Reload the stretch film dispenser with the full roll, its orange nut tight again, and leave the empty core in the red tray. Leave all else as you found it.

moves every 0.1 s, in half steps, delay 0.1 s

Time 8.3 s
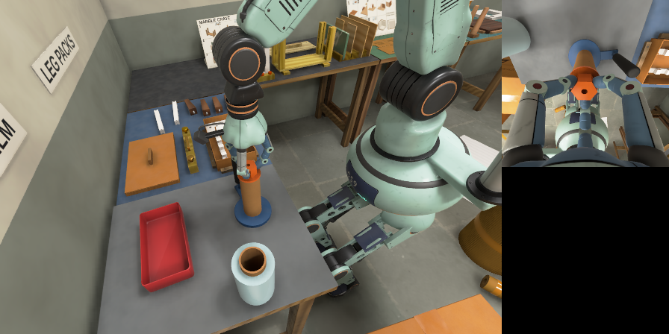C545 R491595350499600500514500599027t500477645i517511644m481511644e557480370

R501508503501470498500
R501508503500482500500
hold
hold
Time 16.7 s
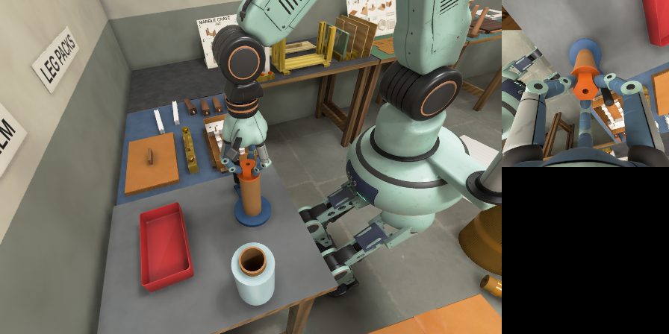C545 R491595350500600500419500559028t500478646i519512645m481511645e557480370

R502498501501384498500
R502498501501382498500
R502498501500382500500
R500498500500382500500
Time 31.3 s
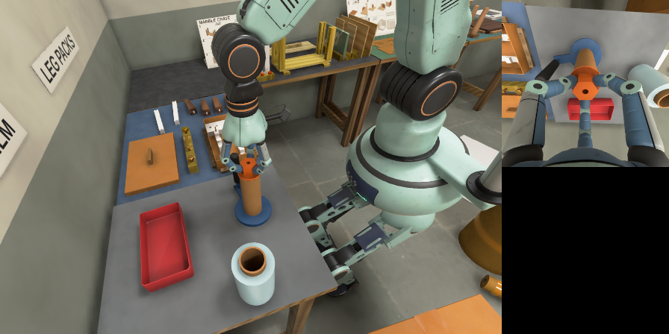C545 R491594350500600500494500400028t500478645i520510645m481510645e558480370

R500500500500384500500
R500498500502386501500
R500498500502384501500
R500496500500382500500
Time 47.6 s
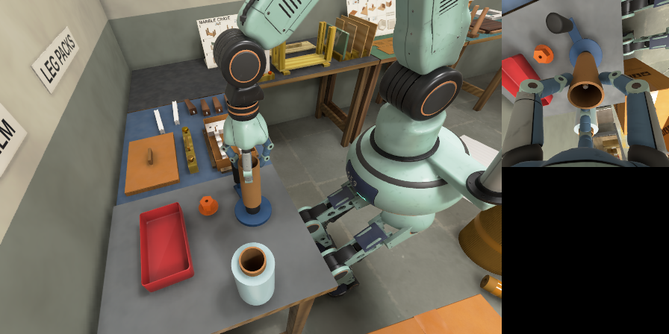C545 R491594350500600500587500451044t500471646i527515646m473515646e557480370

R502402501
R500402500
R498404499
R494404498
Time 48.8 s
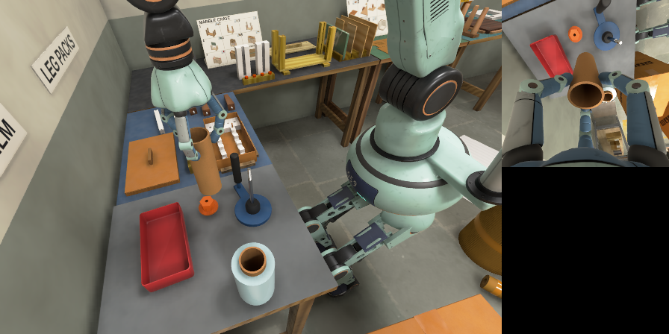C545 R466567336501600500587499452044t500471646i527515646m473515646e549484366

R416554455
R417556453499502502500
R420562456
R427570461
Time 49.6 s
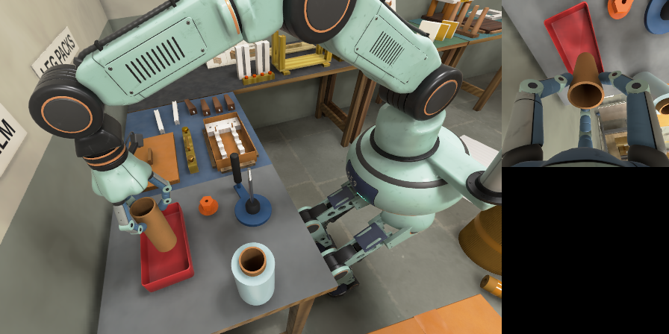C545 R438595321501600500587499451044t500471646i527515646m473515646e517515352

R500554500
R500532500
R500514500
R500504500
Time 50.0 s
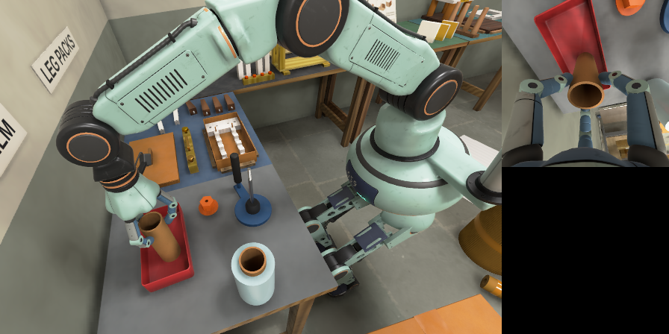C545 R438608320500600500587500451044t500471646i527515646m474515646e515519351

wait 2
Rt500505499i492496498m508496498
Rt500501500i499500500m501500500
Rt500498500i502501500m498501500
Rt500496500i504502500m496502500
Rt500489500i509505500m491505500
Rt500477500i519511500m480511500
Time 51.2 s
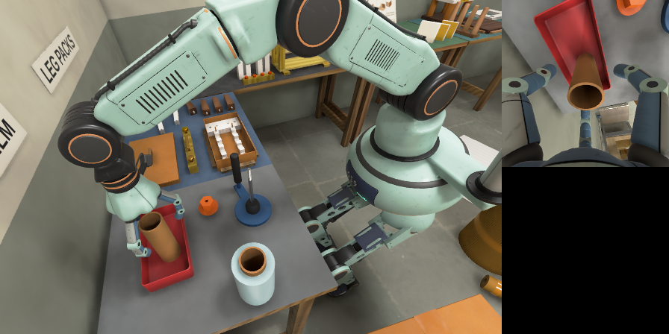C545 R438609320500600500587500451095t500444647i548527647m452528647e515519351

hold
hold
R500492500
R500480500
R503466499
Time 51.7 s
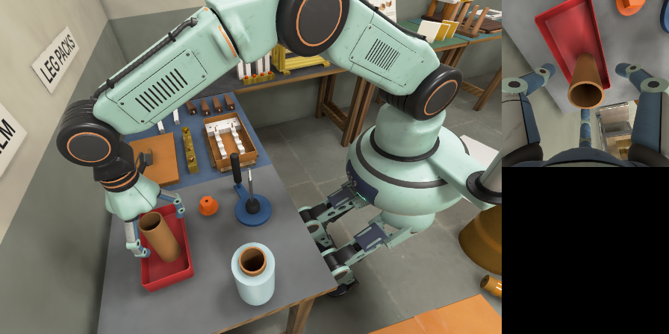C545 R438607320500600500587500451100t500442647i550529647m450529647e515519351

R507452498
R527450491
R555460477
R580476467
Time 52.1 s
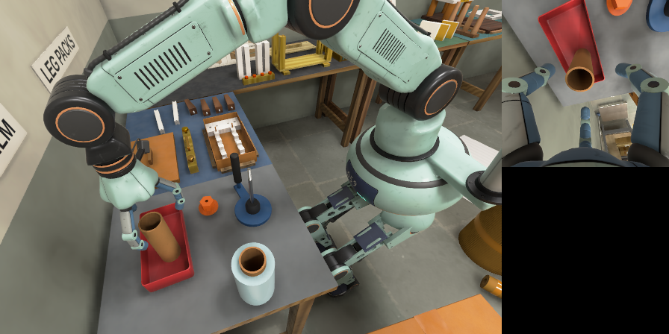C545 R442598319500600500587500451100t500442647i550529647m450529647e518513351

R593488461
R597494461
R600496459
R597498461
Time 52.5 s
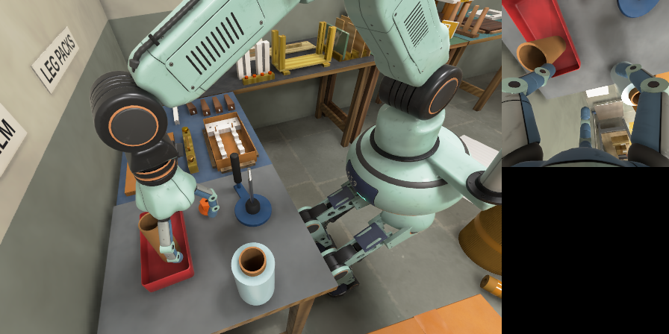C545 R462595311499600500587500451100t500442647i550529647m450529647e531500351

R597498461
R592498463
R588498463
R572498471
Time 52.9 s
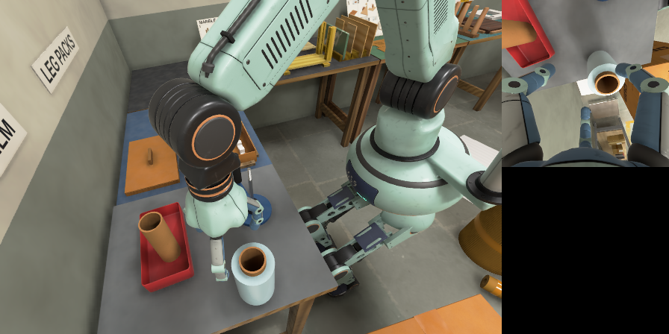C545 R483595302499600500587501451100t500442647i550529647m450529647e542492351

R547498481
R523500489
R508502496
hold
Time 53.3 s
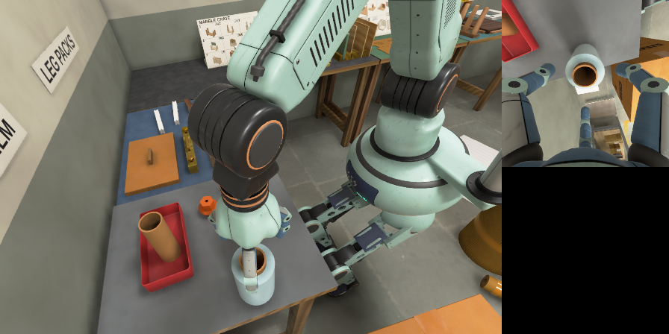C545 R493594299500600500587500451100t500442647i550529647m450529647e547489351

hold
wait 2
R500510500t500504500i498499500m503498500
R500522500t500508500i493496500m508496500
R499538497t500503500i498499500m502499500
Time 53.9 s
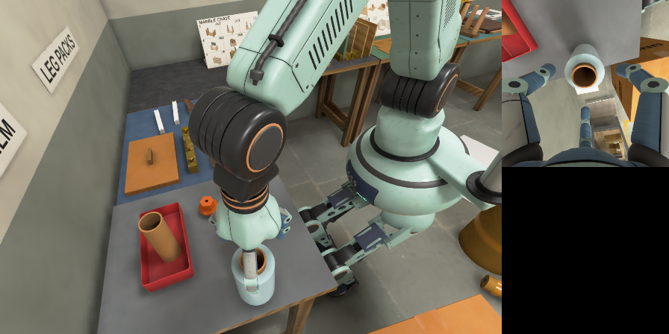C545 R493595299500600500587500451099t500443647i550529647m450529647e547489351

R499552497t500498500m499501500
R498558499
R500556500
R500544500
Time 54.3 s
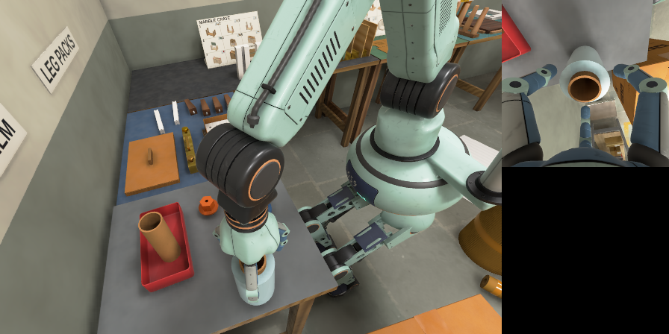C545 R492607298500600500587500451095t500444647i548527647m452528647e543492347

R500530500
R500514500
hold
hold
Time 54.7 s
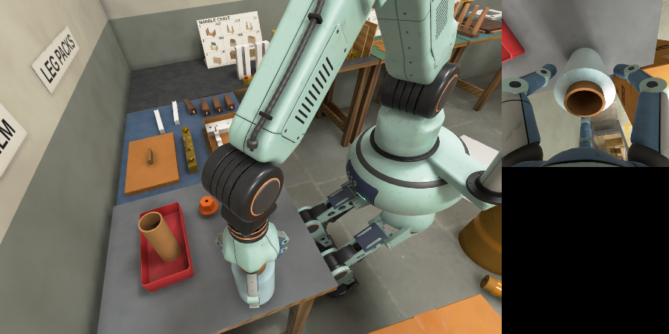C545 R492612298500600500587500451095t500444647i548527647m452528647e541495345

Rt500505500i496498500m504497500
hold
Rm504497500
Rt500503500i496498500m504498500
Rt500504500i496498500m504498500
Rt500504500i496498500m504498500
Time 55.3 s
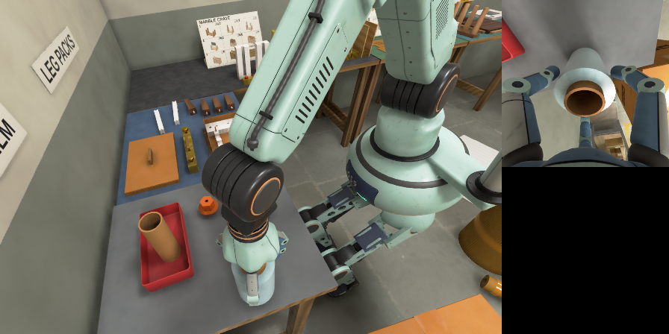C545 R492612298500600500587500451084t500449647i543525647m457525647e541495345

Rt500505500i496498500m504498500
Rt500500499i496498500m504498500
Rt500499500i500500499m504498500
Rt500508499i491495498m509495499
Rt500517498i481489496m518489496
Rt500523495i473484492m527485491
R500498500
R500486500
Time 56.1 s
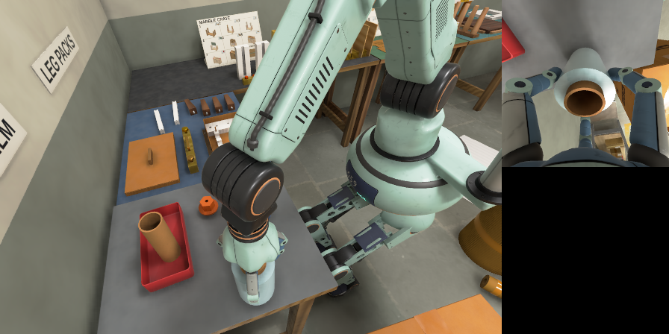C545 R492612298500600500587500451075t500453647i539523646m461523647e541495345

R500470500
R499442502i474485492m525484492
R499414508
R500400519
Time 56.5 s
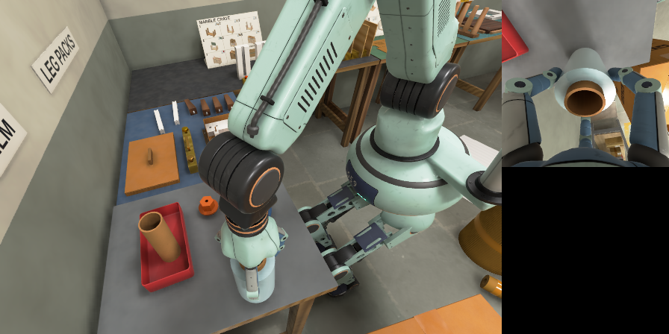C545 R492606298500600500587500451075t500454646i539523646m462523646e543493347

R500398534
R501406551
R500416566
R499428580
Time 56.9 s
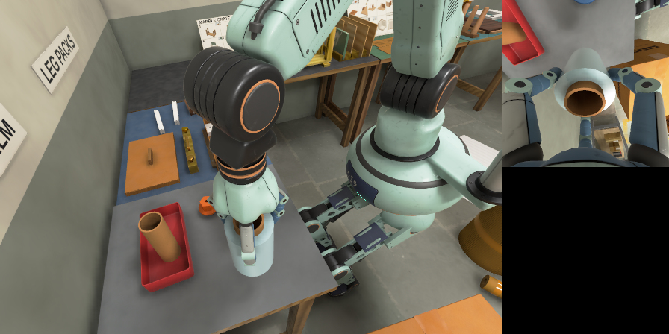C545 R492585305500600500587500451075t500453646i539523646m461523646e552485357

R498438589
R499444591
R500446589
R499446591
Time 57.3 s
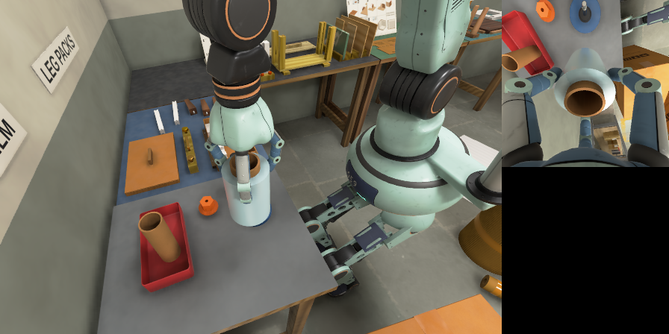C545 R492571324500600499587500451075t500453646i539523646m461523646e561479368

R498448593
R499464585
R500482572
R498502546
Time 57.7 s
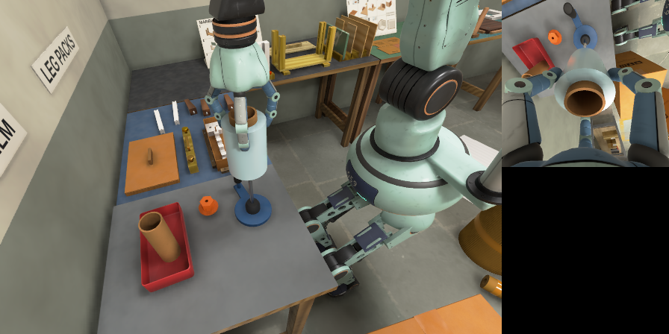C545 R491561344500600499587500451075t500453646i539523646m461523646e570476374

R499516521
R500512506
hold
R500498500
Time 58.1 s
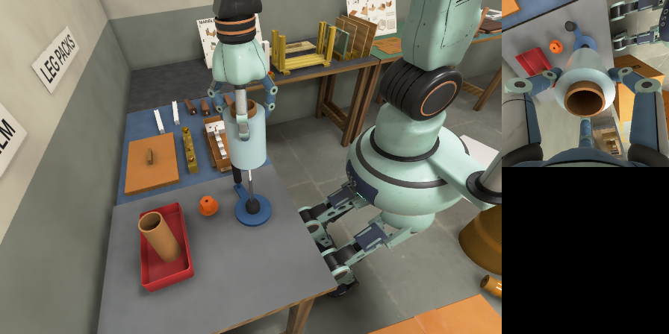C545 R491564350500600500587500451075t500453646i539523646m461523646e571475374

hold
hold
hold
R501510498i474486493m526485492
R499528497
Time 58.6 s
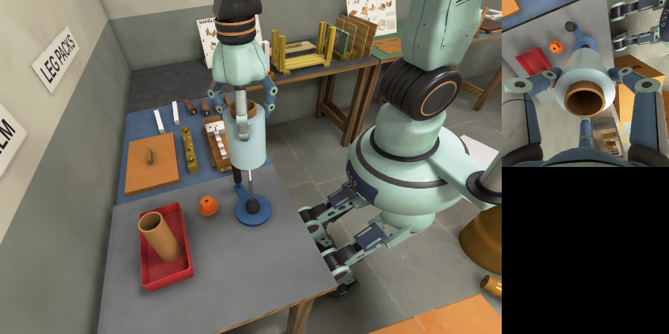C545 R491564350500600500587500451075t500453646i539523646m461523646e571475374

R498554499
R498574499
R500586500
R500594500
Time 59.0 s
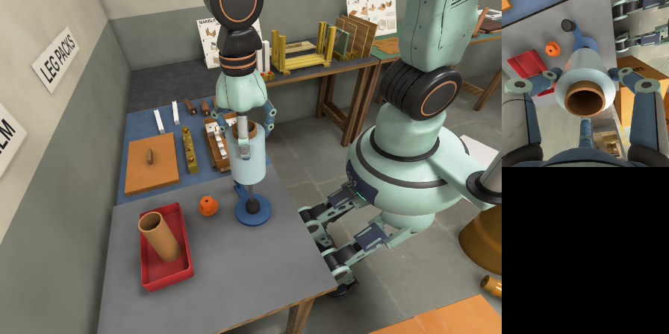C545 R491578350500600500587500451075t500454646i539523647m461523646e567477373

R500594500
R500588500
R500574500
R502554501
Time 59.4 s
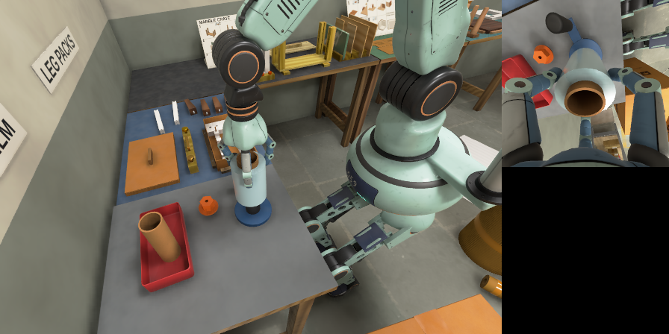C545 R491599350500600500587500451075t500454646i539523647m461523646e556480370

R502538501
R500530500500498500500
R500522500
R500518500
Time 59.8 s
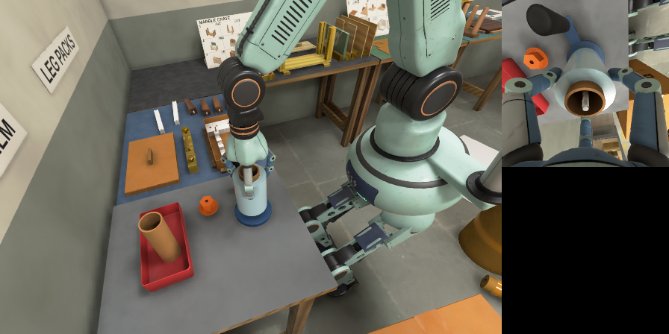C545 R491607350500600500587500451075t500454646i539523647m461523646e550483368

R501510498
hold
hold
hold
R500506500t500510498i486493497m514492497
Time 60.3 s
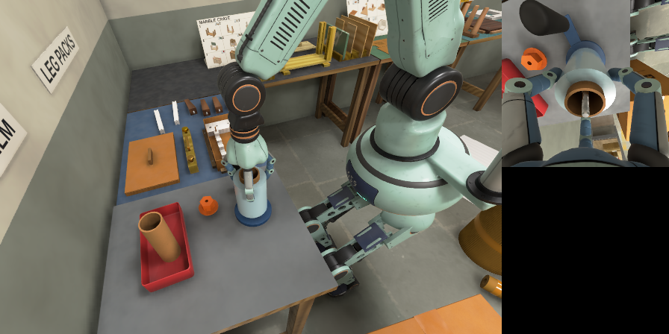C545 R491609350500600500587500451075t500454646i539523646m461523646e549484367

Rt500499500i499500500m500500501
Rt500498500i502501500m498501500
Rt500496500i503502500m497502500
Rt500492500i508504500m492504500
Rt500492500i508504500m492504500
Rt500496500i505502500m494502500
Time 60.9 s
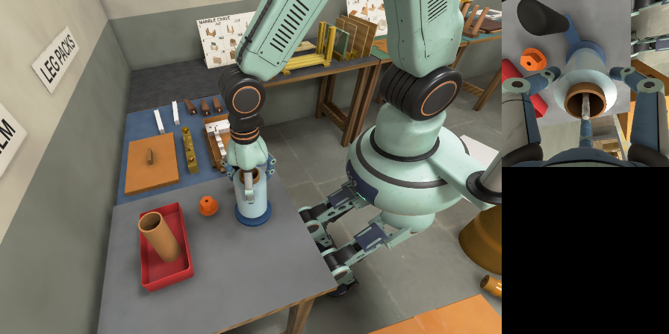C545 R491610350500600500587500451084t500449646i543526646m458525647e548484367

Rm498501500
R500492500
R500482500
R500464500
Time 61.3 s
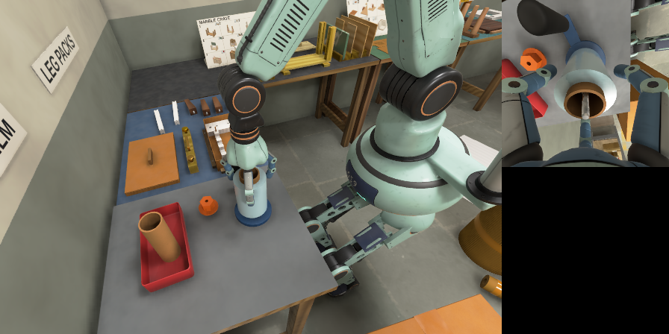C545 R491610350500600500587500451095t500445646i548528647m452528647e549484367

R500440500
R489432502
R464442504
R439466506500498500500
